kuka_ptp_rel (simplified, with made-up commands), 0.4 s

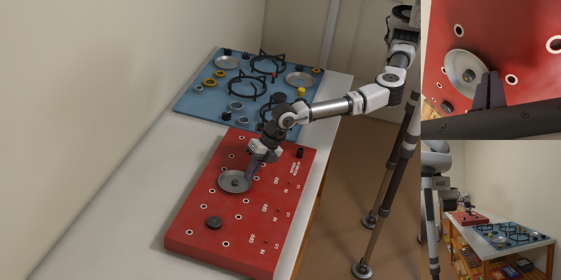R joints -93 89 95 59 96 58 72, 597 672 77, 31 35 -89, -57 -68 -46, 2. Torso joints 634. Base. Camera 316 1848 1164, 26 -74 -62, -93 -36 4

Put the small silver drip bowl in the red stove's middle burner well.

PTP_REL {A1 -0.02, A2 -0.03, A3 0.12, A4 0.08, A5 0.16, A6 -0.18, A7 -0.14}
GRIP(9.2)
